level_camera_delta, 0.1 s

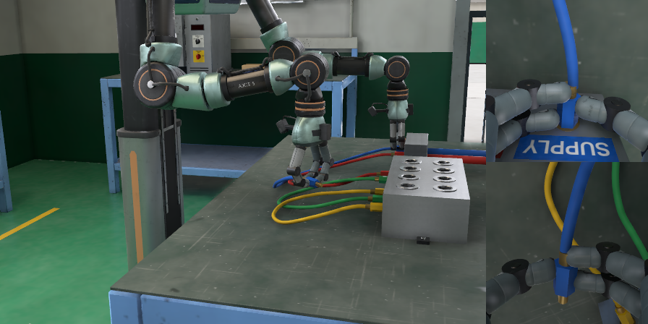R 129 343 1151, 0 100 0, 66 0 75, 7, tips 0 -16 130, 12 7 128, -12 11 130. L 443 389 1648, 6 100 -2, 30 0 95, 7, tips 0 15 130, 12 -5 131, -12 -13 129. Base. Camera 1256, -1 24 97, 100 2 0

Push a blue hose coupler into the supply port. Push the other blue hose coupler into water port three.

R501501500500500500493t500513492i500493496m500488495 L497501501500500500493t500485490i500512493m500510496 B500500500
